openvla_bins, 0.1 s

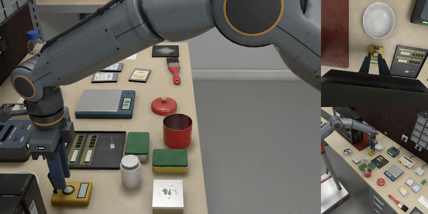R -232 169 778, 0 83 56, 2 -56 83, 26. Camera 639, -1 -83 -56

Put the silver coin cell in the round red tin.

129 130 131 128 128 128 51
